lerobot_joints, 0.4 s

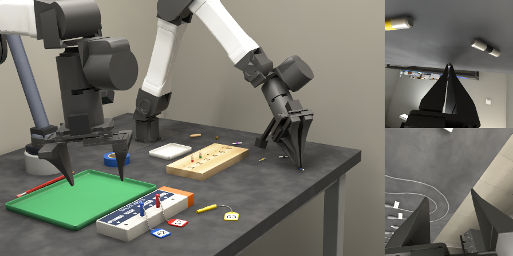R joints -2 27 62 85 91 51, 444 -285 155, 10 -3 -99, 80 60 7, 75. L joints -7 19 119 1 63 -29, 504 294 13, 64 -39 -67, 53 85 1, 4. Camera 1117 -959 495, -56 78 -27, 81 58 -3
{"right_j1.pos": -2.3, "right_j2.pos": 27.3, "right_j3.pos": 62.2, "right_j4.pos": 84.6, "right_j5.pos": 91.4, "right_j6.pos": 51.0, "right_grip.pos": 100, "left_j1.pos": -6.9, "left_j2.pos": 18.6, "left_j3.pos": 118.7, "left_j4.pos": 1.3, "left_j5.pos": 62.7, "left_j6.pos": -28.6, "left_grip.pos": 5}

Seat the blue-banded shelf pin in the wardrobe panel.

{"right_j1.pos": -2.3, "right_j2.pos": 27.3, "right_j3.pos": 62.2, "right_j4.pos": 84.6, "right_j5.pos": 91.4, "right_j6.pos": 51.0, "right_grip.pos": 100, "left_j1.pos": -6.0, "left_j2.pos": 18.6, "left_j3.pos": 109.9, "left_j4.pos": 16.2, "left_j5.pos": 66.6, "left_j6.pos": -25.2, "left_grip.pos": 0}
